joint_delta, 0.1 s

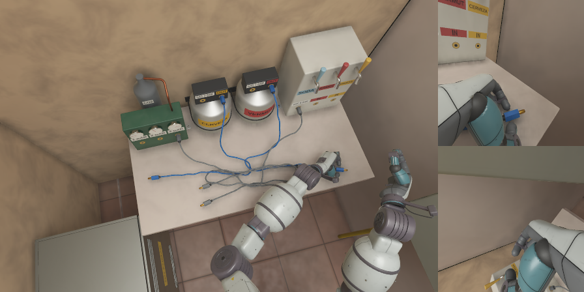R joints 17 -24 -5 126 -31 -57 139, 696 -122 358, 95 19 25, 31 -61 -73, 17, tips 24 32 133, 25 85 136, 9 54 93. L joints 44 23 -51 82 56 -38 39, 727 -76 0, -12 -67 -73, -99 17 0, 16, tips 24 -32 133, 25 -84 135, 9 -54 93. Torso joints 560. Base. Camera 311 420 1243, 36 3 -93, 9 -100 0

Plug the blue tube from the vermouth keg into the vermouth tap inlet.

R502500500500500499500501t500500500i500500500m500500499 L499499500499499502500501t499500500i500501500m500500501 B500500500
